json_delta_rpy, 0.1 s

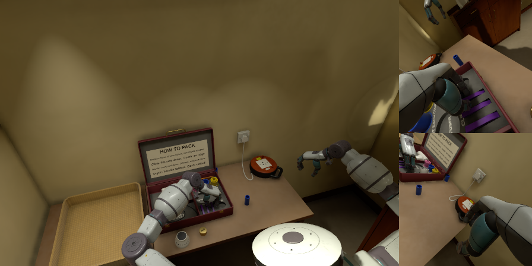R 709 -520 226, 1 0 -100, 90 44 1, 58, tips 22 19 153, 30 97 155, 5 97 155. L 768 57 56, -1 2 -100, 1 100 2, 13, tips 22 -42 153, 30 -75 154, 6 -75 154. Base. Camera -149 355 1249, 80 -21 -57, -27 -96 -3

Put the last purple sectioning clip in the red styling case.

{"left": {"grip": 0.14}}
